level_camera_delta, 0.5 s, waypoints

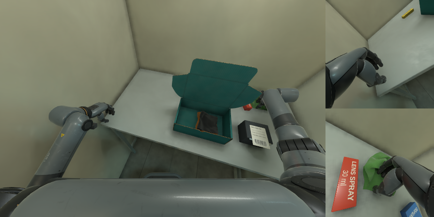R 671 598 466, 0 100 0, 61 0 79, 38, tips 17 19 124, 26 74 124, 6 73 124, -13 40 67. L -301 522 319, 3 100 9, -28 10 -95, 30, tips 17 -24 124, 26 -70 124, 6 -70 124, -15 -70 121. Base. Head 0 54. Camera 615, 0 81 58, 100 0 0

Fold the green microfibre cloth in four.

R500505500499500500489t500507500i500494500m500494500r500500500 L500500502501500500501t500499500i500501500m500500500r500501500 B500500500 E499499
